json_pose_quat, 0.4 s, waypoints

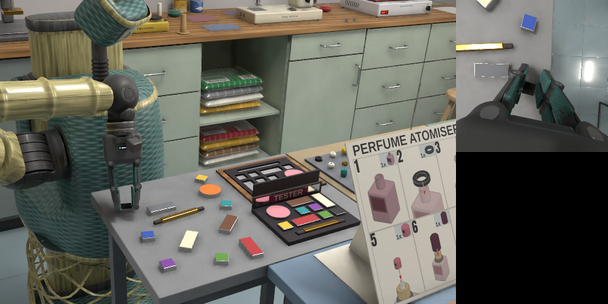R 407 -86 34, 33 -10 -94, -31 -95 -1, 25. Camera 1392 -482 641, -76 50 -42, 54 84 5
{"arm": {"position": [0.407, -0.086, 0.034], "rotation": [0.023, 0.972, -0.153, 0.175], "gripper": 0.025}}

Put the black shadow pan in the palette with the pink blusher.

{"arm": {"position": [0.407, -0.074, 0.051], "rotation": [0.027, 0.973, -0.152, 0.173], "gripper": 0.023}}
